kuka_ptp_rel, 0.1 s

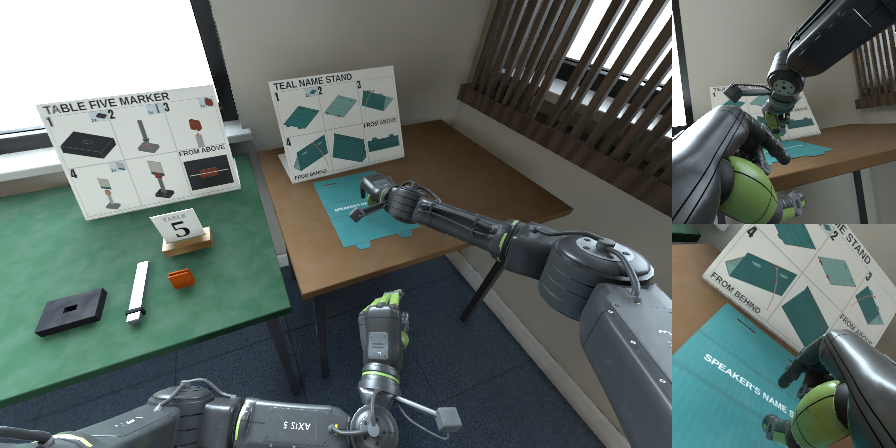R joints 76 14 -95 61 26 -27 60, 705 2 38, 41 13 -90, 81 41 43, 17, tips 15 25 124, 15 69 125, 6 43 74, -10 40 66, -21 39 60. L joints 22 11 -85 106 -69 -82 111, 398 -84 34, 80 -35 -49, -60 -31 -74, 17, tips 15 -24 124, 15 -69 126, 6 -43 75, -10 -40 66, -22 -39 60. Torso joints 323. Base. Camera 103 10 535, 71 9 -70, 13 -99 0

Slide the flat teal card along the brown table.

R: PTP_REL {A1 -0.67, A2 -0.18, A3 0.31, A4 -0.42, A5 -0.82, A6 0.26, A7 0.22}
L: GRIP(16.8)
